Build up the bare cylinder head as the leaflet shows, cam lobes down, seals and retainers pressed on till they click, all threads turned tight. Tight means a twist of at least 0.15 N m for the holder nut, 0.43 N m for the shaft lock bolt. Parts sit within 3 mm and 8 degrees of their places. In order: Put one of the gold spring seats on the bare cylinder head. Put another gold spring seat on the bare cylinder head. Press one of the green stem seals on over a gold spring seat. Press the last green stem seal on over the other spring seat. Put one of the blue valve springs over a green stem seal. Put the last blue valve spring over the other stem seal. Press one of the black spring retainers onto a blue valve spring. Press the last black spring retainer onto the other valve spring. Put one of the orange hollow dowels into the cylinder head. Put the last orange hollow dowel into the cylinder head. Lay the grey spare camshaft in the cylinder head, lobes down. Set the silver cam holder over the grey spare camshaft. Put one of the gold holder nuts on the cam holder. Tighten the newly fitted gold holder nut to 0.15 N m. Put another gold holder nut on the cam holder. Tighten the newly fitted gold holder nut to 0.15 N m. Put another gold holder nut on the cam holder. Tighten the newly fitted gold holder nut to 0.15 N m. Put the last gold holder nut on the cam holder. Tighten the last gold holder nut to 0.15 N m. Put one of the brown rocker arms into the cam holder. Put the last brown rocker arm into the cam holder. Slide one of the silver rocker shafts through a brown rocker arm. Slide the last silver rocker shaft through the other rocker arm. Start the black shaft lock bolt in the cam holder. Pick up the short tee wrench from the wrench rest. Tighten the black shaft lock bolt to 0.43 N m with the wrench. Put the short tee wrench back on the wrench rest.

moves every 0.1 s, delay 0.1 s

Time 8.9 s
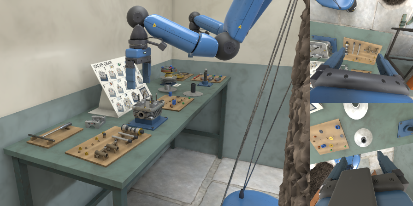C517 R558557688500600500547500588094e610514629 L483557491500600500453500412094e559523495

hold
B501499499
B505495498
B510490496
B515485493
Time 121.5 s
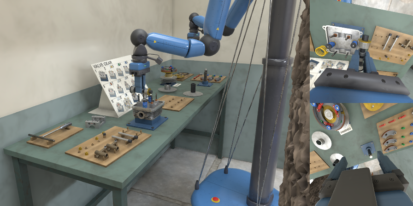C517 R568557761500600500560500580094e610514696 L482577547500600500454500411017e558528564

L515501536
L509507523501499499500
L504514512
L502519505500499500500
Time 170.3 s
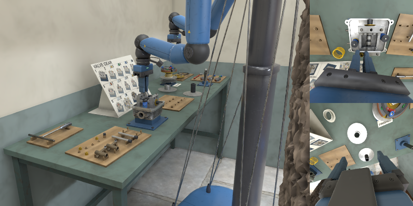C517 R529557710500600500560500580094e571514644 L483584571500600500450500413014e537529512

L500499499500443500500
L500500500500443500500
L500500500500443500500
L500500500500443500500
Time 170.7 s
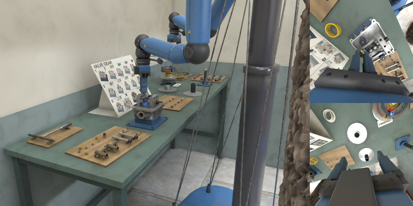C517 R529557710500600500560500580094e571514644 L483584571500600500535500406014e537529512

L500500500500443500500
L500500500500444500500
L500499500500444500500
L500499500500456500500
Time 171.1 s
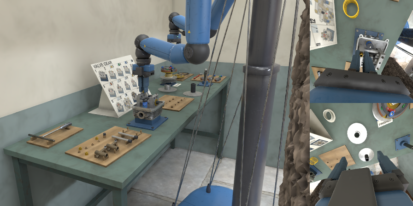C517 R529557710500600500560500580094e571514644 L483584571500600500594500466014e537529512

L500500500500479500500
hold
hold
L500499500500500500486
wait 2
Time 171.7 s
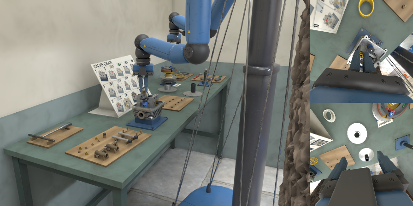C517 R529557710500600500560500580094e571514644 L483584571500600500600500495014e537529512

hold
hold
hold
L501500500500505500500
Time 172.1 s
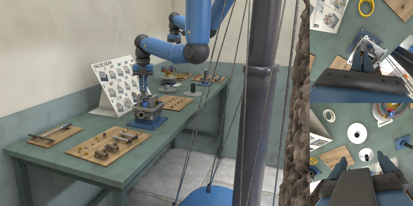C517 R529557710500600500560500580094e571514644 L483584571500600500600500495009e537529512

L501500500500525500500
L501500500500546500500
L501500500500555500500
L501500500500556500500
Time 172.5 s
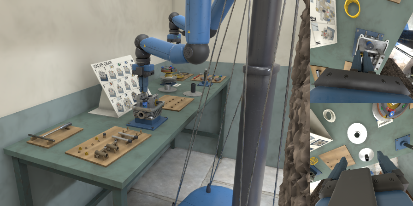C517 R529557710500600500560500580094e571514644 L483584571500600500586500449009e537529512

L501500500500556500500
L501500500500557500500
L501500500500557500500
L501500500500557500500
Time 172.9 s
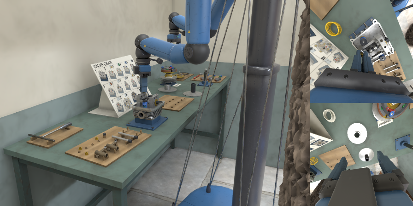C517 R529557710500600500560500580094e571514644 L483584571500600500517500401009e537529512

L501500500500557500500
L501500500500557500500
L501500500500557500500
L501500500500557500500
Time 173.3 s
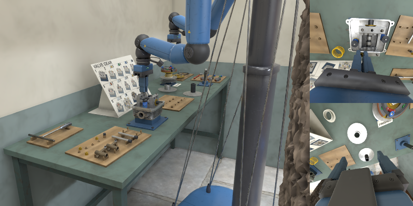C517 R529557710500600500560500580094e571514644 L483584571500600500436500424009e537529512

L501500500500557500500
L501500500500556500500
L501500500500556500500
L501500500500557500500
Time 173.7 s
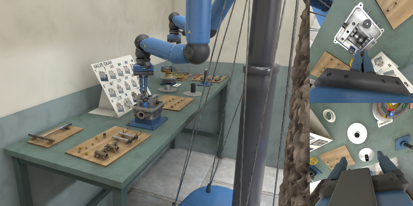C517 R529557710500600500560500580094e571514644 L483584571500600500400500500009e537529512

L501500500500557500500
L501500500500557500500
L501500500500557500500
L501500500500557500500
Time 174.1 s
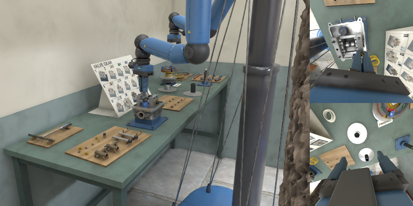C517 R529557710500600500560500580094e571514644 L483584571500600500436500577009e537529512

L501500500500557500500
L501500500500556500500
L501500500500556500500
L501500500500553500500
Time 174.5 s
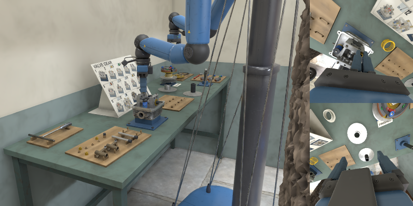C517 R529557710500600500560500580094e571514644 L483584571500600500517500599009e537529512

L501500500500533500500
L501500500500511500500
hold
hold
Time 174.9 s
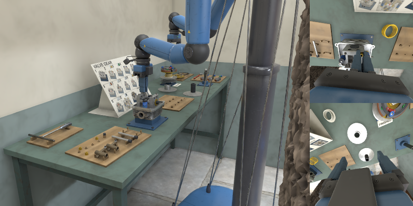C517 R529557710500600500560500580094e571514644 L483584571500600500555500584009e537529512

L501500500500500500510
L501500500500500500505
hold
hold
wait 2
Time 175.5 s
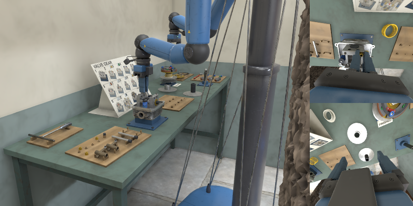C517 R529557710500600500560500580094e571514644 L483584571500600500555500584014e537529512

L500500499500487500500
L500500499500464500500
L500500500500448500500
L500500500500443500500
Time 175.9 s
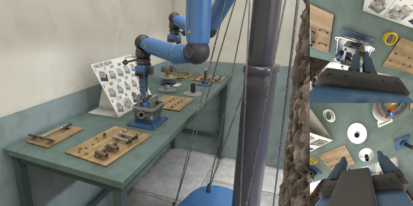C517 R529557710500600500560500580094e571514644 L483585571500600500521500598014e537529512

L500499500500443500500
L500499500500443500500
L500500500500443500500
L500500500500443500500
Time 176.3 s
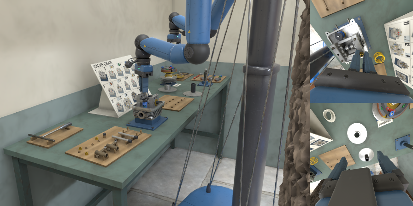C517 R529557710500600500560500580094e571514644 L483584571500600500439500579014e537529512

L500500500500443500500
L500500500500444500500
L500500500500444500500
L500500500500443500500
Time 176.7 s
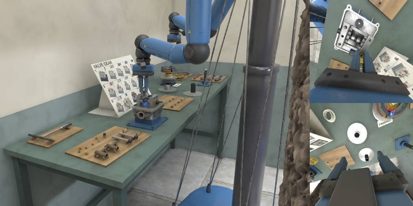C517 R529557710500600500560500580094e571514644 L483585571500600500400500504014e537529512

L500499500500443500500
L500499500500443500500
L500500500500443500500
L500500500500443500500
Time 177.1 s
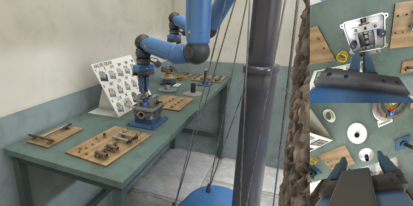C517 R529557710500600500560500580094e571514644 L483584571500600500433500426014e537529512

L500500500500443500500
L500500499500444500500
L500500499501444500500
L500499500501443500500
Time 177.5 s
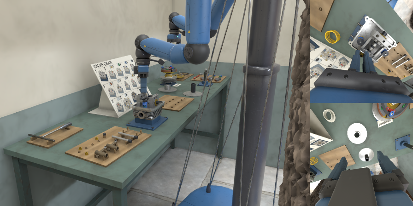C517 R529557710500600500560500580094e571514644 L483585571500600500513500401014e537529512

L501499500500443500500
L501500500500443500500
L500500500500443500500
L500500500500443500500
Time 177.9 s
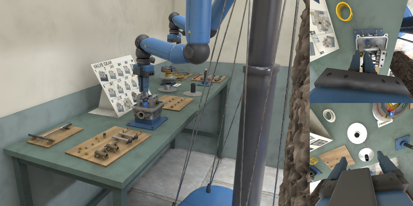C517 R529557710500600500560500580094e571514644 L483585571500600500585500447014e537529512

L500500500500456500500
L500500500500480500500
hold
hold
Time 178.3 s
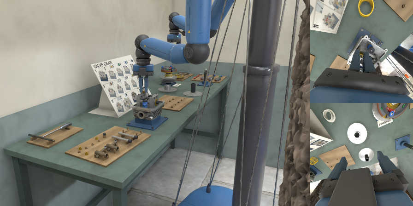C517 R529557710500600500560500580094e571514644 L483585571500600500600500495014e537529512

L500499500500500500486
hold
hold
hold
L501500499500504500500
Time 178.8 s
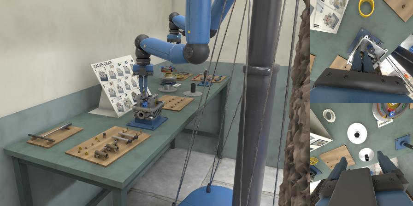C517 R529557710500600500560500580094e571514644 L483584571500600500600500495009e537529512

L501500499500524500500
L501500499500546500500
L501500500500555500500
L501500500500557500500
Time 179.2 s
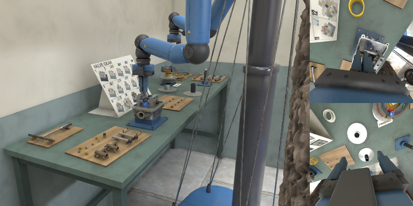C517 R529557710500600500560500580094e571514644 L483584571500600500591500459009e537529512

L501500500500557500500
L501500500500557500500
L500500500500557500500
L500500500500557500500
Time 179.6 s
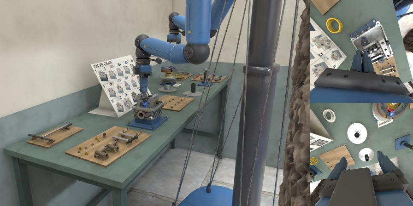C517 R529557710500600500560500580094e571514644 L483584571499600500528500404009e537529512

L500500500500557500500
L500500500500556500500
L501500500500556500500
L501500500500557500500
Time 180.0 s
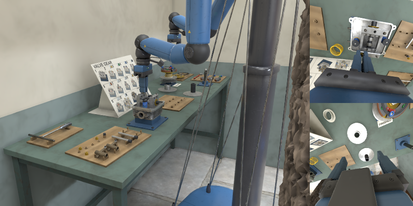C517 R529557710500600500560500580094e571514644 L483584571500600500445500417009e537529512

L501500500500557500500
L501500500500557500500
L501500500500557500500
L501500500500557500500
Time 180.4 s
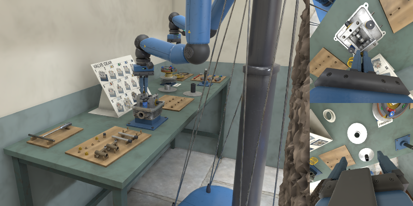C517 R529557710500600500560500580094e571514644 L483584571500600501401500489009e537529512

L501500500500557500500
L501500500500557500500
L501500500500557501500
L501500500500557501500
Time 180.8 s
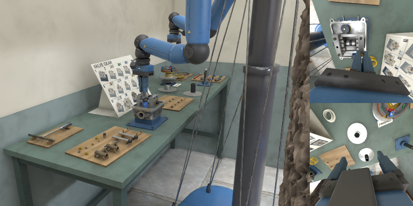C517 R529557710500600500560500580094e571514644 L483585571500600500428500569009e537529512

L501500500500557500500
L501500500500556500500
L501500500500556500500
L501500500500553500500
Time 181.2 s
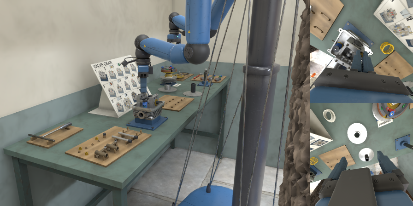C517 R529557710500600500560500580094e571514644 L483585571500600500506500600009e537529512

L501500500500534500500
L500500500500513500500
L500500500
hold
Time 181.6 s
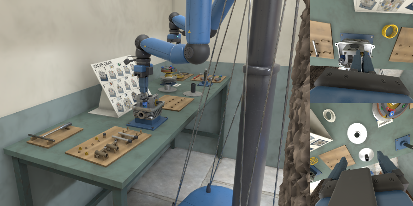C517 R529557710500600500560500580094e571514644 L483585571500600500554500584010e537529512

hold
hold
hold
L500501500
hold
hold
L500501500500500500510
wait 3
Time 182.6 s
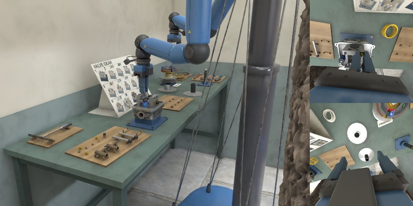C517 R529557710500600500560500580094e571514644 L483585571500600500554500584019e537529512

hold
hold
L499495499500499500500
L498487497500497500500
L494485492500491500500
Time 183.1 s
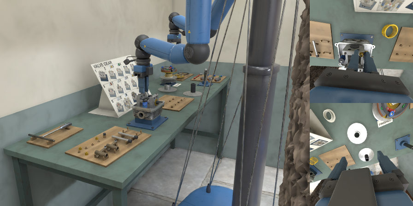C517 R529557710500600500560500580094e571514644 L483584571500600500554500584020e537529512

L489491484500482500500
L483497476500472500500
L477500468500462500500
L473500463500456500500
